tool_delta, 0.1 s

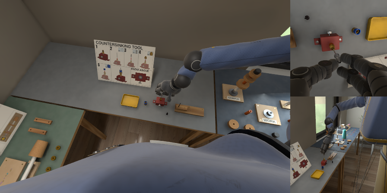R 110 770 426, -22 94 27, -92 -29 25, 0, tips 0 -12 177, 15 12 178, -15 7 177. Camera 915, 0 89 46, 100 0 0

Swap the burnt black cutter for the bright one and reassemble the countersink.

R501499505500500500500t500504498i500495498m500500500
